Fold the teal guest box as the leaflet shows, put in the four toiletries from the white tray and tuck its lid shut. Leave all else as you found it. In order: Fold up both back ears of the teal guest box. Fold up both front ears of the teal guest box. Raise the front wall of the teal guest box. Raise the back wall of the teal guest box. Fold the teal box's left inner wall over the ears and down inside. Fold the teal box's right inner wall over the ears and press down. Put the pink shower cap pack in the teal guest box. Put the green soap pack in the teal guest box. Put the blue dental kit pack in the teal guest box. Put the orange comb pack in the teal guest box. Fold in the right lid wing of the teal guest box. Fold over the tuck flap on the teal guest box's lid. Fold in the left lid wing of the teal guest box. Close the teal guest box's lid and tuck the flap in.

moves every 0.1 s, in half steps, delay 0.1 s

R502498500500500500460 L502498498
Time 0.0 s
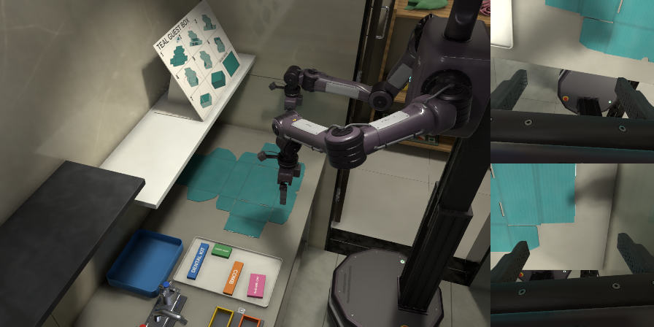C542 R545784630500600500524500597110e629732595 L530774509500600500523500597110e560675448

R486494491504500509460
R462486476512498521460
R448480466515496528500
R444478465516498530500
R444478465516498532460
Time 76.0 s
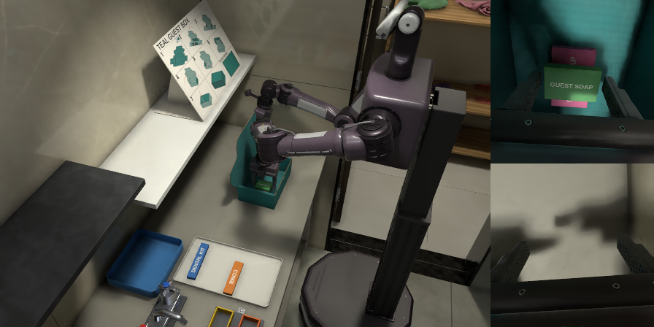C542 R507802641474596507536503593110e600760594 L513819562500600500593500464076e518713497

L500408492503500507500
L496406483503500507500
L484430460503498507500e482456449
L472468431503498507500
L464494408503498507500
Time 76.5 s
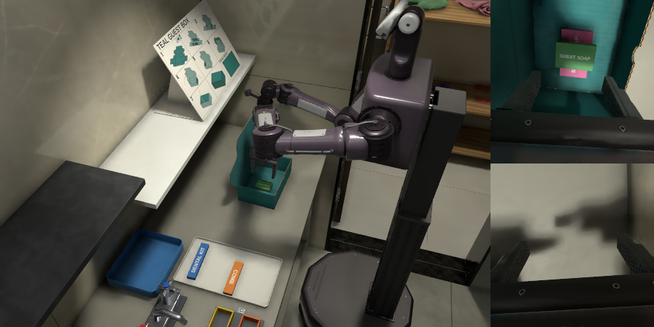C542 R507802641474596507536503593110e600760594 L511798556493600503593507465076e513701483

L461500404503496507500
L461498404503496507500
L461500406503498507500e509486412
L456502409503498505500
L453504414501496504500
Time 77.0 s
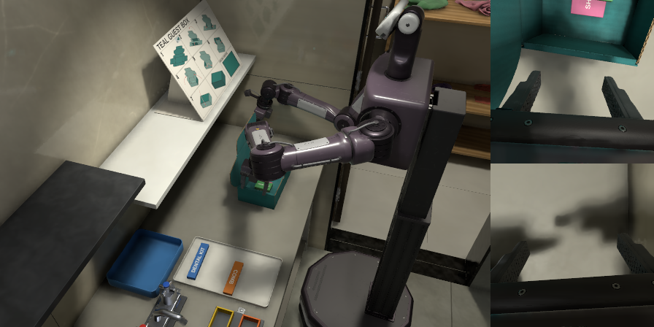C542 R506802641474596507536503593110e600760594 L499798530487599505594514468076e514698457

L446508419
L439510423498498500500
L434512425498498498500
L436512427500498498500e509492477
L436512427500498500500e508494481
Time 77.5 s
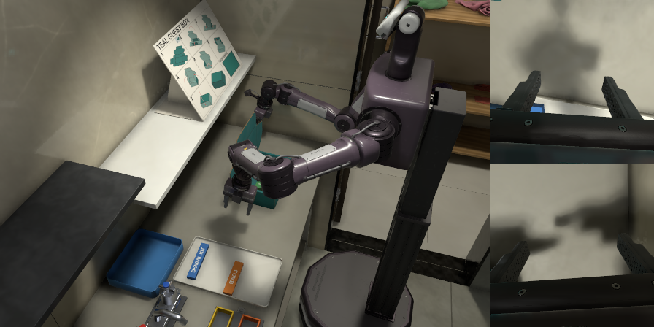C542 R506802641474596507536503593110e599760594 L483801508487599505594514470076e519697444

L434510426498498500500
L436512425498498498500
L436512427
L436512427500496500500
L435512429498496500500
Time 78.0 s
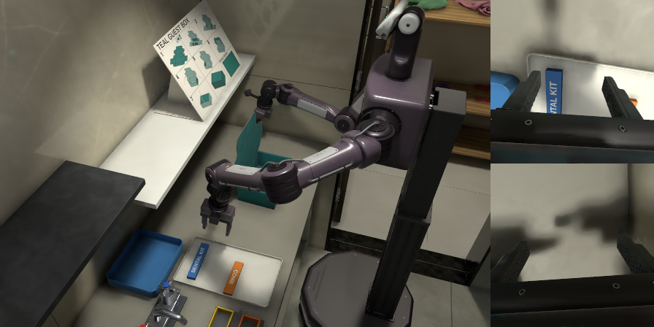C542 R506802641474596507536503593110e600760594 L464805487488599504595512471076e520699441

L443520433498498500500
L458534438500498502500
L477534454
L491514478
L501500496
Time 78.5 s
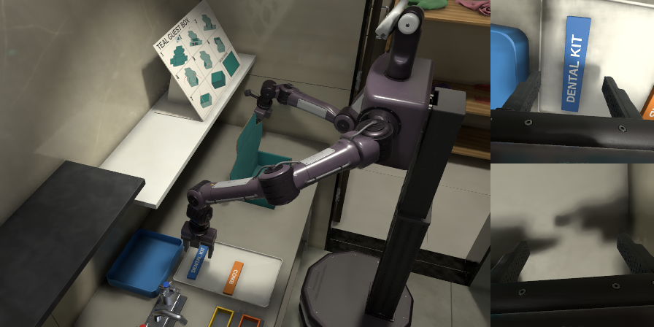C542 R506802641474596507536503593110e600760594 L452813471489599503596512473076e519703445

hold
hold
hold
hold
L503498503
L505498505
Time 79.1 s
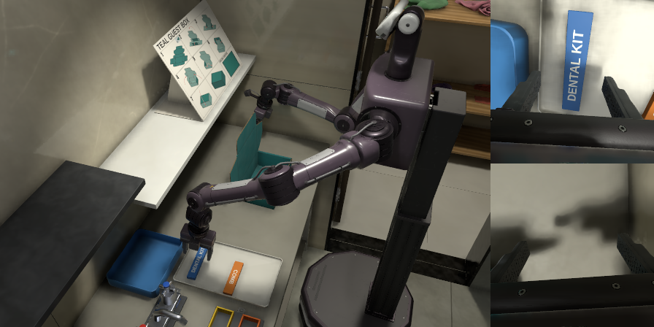C542 R506802641474596507536503593110e600760594 L452813471488599503596512473076e519703445

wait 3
L502496500500500500470
hold
hold
L504498501
Le496494511
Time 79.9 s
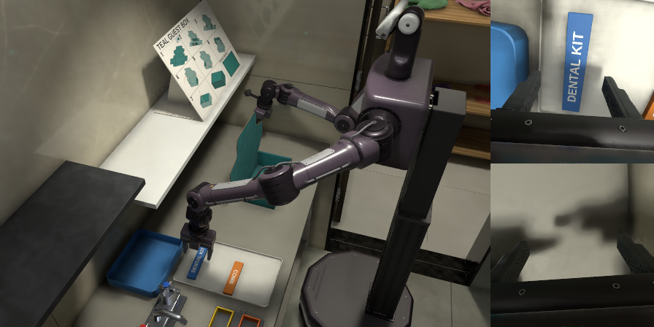C542 R506802641474596507536503593110e600760594 L452813471488599503596512473071e519703445

hold
hold
hold
L504508501
L504526501
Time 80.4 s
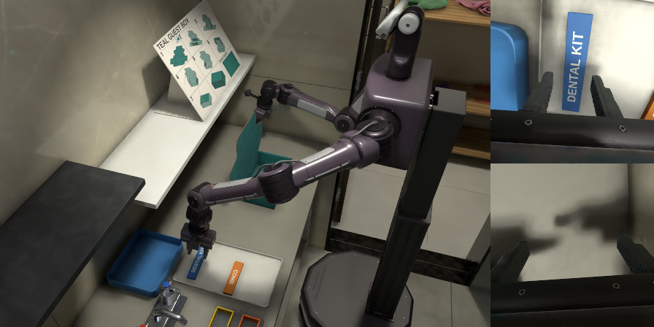C542 R506802641474596507536503593110e600760594 L452813471488599503596512473046e519703446

L504538501
L502536500
L502524500
hold
L504498501
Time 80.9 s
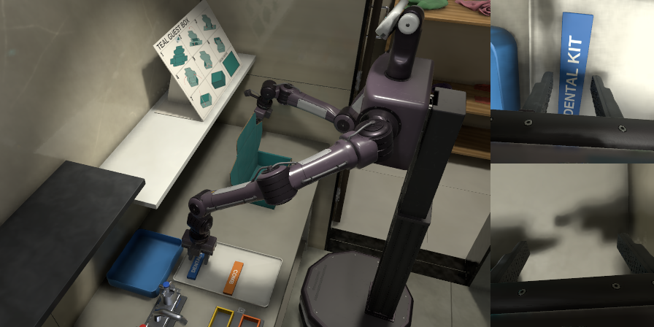C542 R506802641474596507536503593110e600760594 L452822471488599503596512473046e518708449

hold
hold
L502498500500500500480
hold
hold
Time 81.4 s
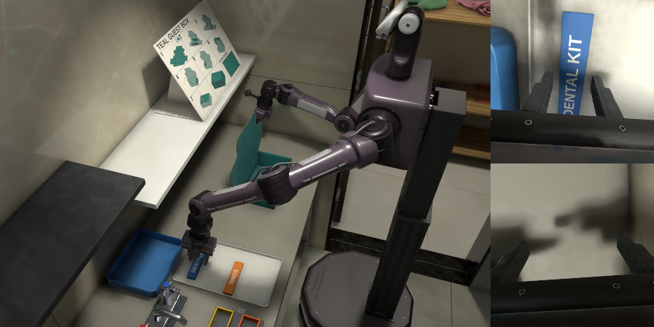C542 R506802641474596507536503593110e600760594 L452822471488599503596512473046e518708449

hold
hold
hold
L507478506
L514444511
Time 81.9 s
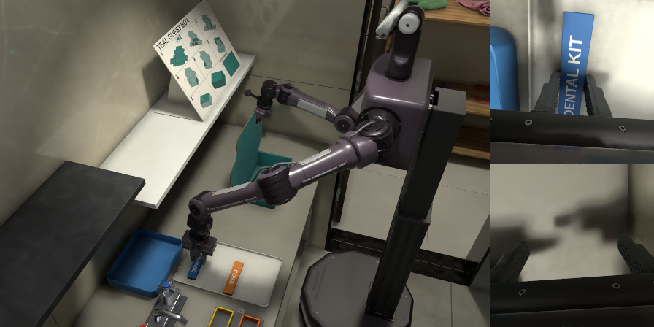C542 R506802641474596507536503593110e600760594 L452820471489599503596512473030e518707448

L529432527
L555450551500502500500
L569468568500504502500
L572472573
L573472571502502500500e501486496
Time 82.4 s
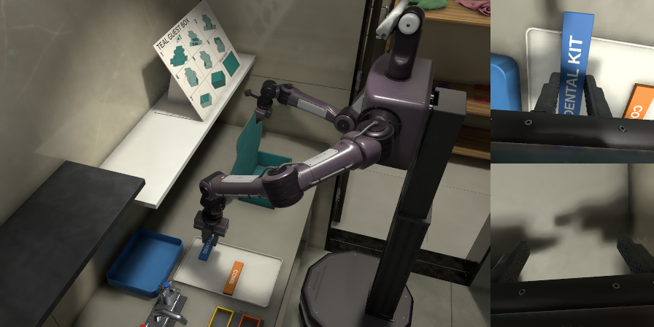C542 R507802641474596507536503593110e600760594 L466808485487599503595513472030e521699439

L573472571502502500500
L573472571500502500500
L573474571500504500500
L572474573
L570474572500502500500e483498531
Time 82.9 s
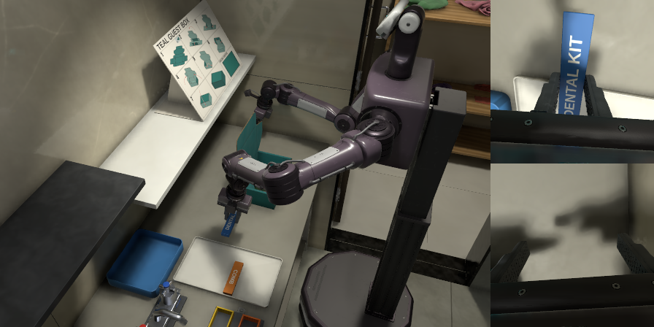C542 R507802641474596507536503593110e600759595 L485800505486599504594514470030e520698441

L567478578500504500500e478498546
L560482584e474500564
L552488589498502498500e473504580
L546494592499502494500e475506587
L541498595499502494500
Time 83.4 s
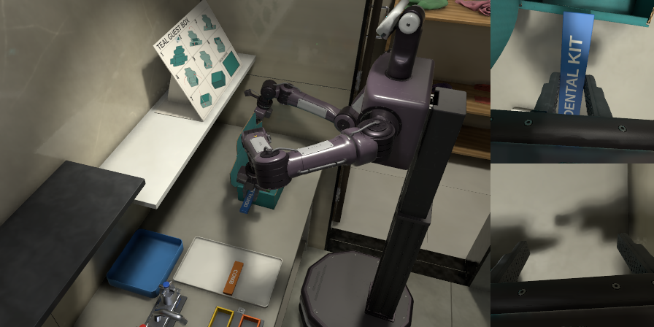C542 R507802641474596507536503593110e599760594 L501797531489599504594512467030e514698459

L539498596497502495500
L541498595497504495500
L541498595499504496500
L538506590499502494500
L534520581497502493500
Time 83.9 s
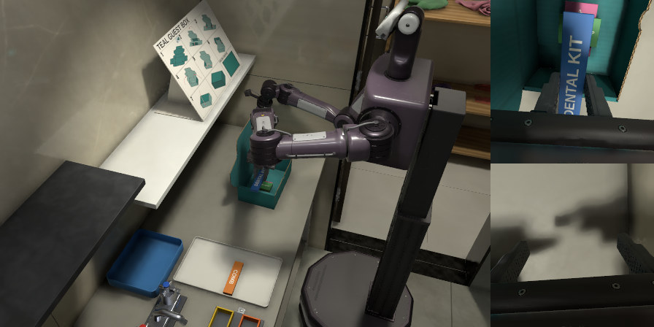C542 R507802641474596507536503593110e599760594 L511797555494600502593506465030e513702485

L524540558499502494500e519524576
L513566527499500494500
L502570502499500494500
L501560494499500496500
L499538496
